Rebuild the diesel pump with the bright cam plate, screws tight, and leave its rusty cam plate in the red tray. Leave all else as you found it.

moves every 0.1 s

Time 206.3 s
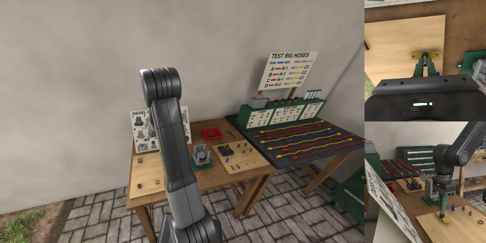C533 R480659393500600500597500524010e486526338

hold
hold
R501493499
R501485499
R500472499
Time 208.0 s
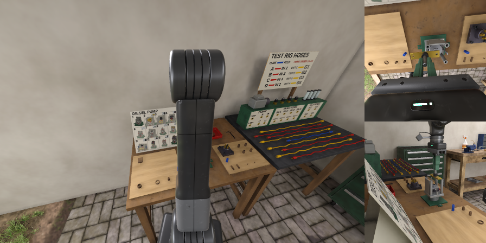C533 R523625391499600500597501524010e507514316

R533500498
R522500499
R513500499
R506499499
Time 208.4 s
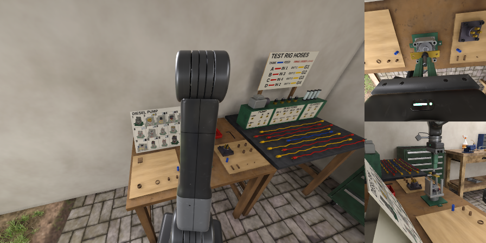C534 R531631388500600500597500525010e510520314

hold
hold
hold
R500504499
R500508498
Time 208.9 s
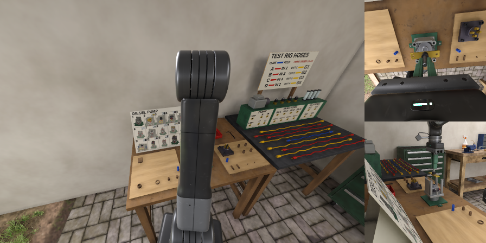C533 R532626391500600500597500524010e510515318

R501510498
R501509499501501500500
R500508499
R499507499500500500500
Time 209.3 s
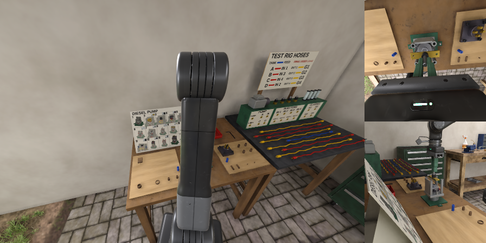C534 R531637388500600500597500524010e510521317

R500507499
R500505499
R500502499
hold
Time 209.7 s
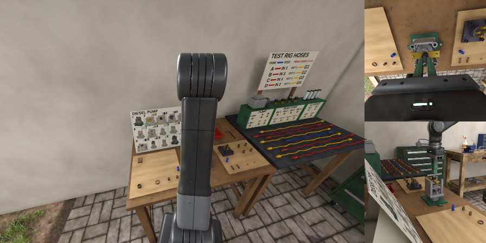C534 R531639388500600500597500524010e510522319

hold
R499504499
R499509499
R500510499
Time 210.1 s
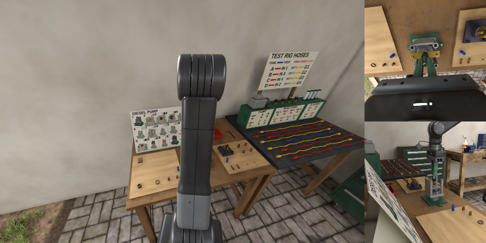C533 R532636390500600500597500523010e511517323

R500509499
R500508499
R500505499
R500502499
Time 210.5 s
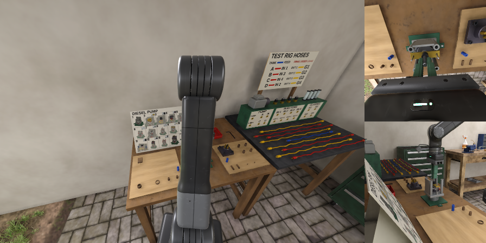C533 R532640390500600500597500523010e511518326

hold
hold
R500500499500500500514
R500500499500500500512
hold
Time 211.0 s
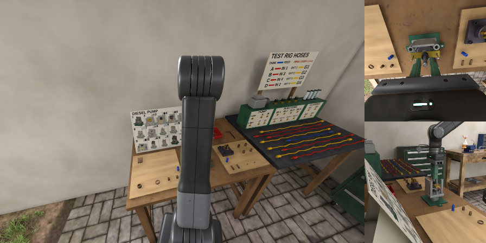C533 R532640390500600500597500523024e511518326

hold
hold
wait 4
R499498499
R499493499
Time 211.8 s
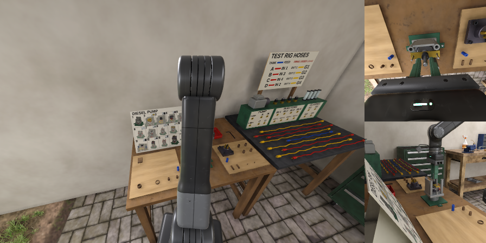C533 R532639390500600500597500523022e511518326

R500488499
R500482499
R497478498500500500505
R489484495
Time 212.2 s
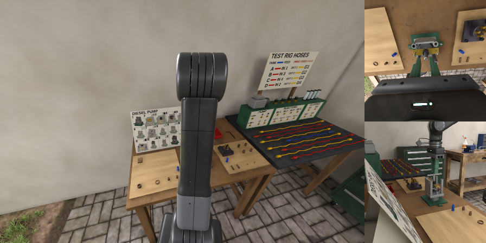C534 R530637387500600500597500524022e510521318

R479493490500500500504
R467498485
R457499481
R453501479
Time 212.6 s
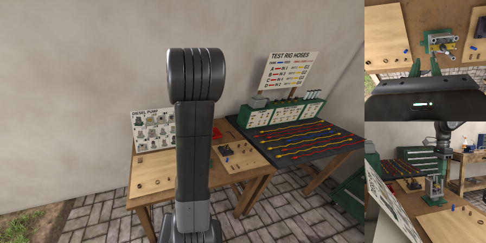C533 R515630383500600500597500523026e506513313

R453505479500499500504
R457516481
R463527485
R475537490
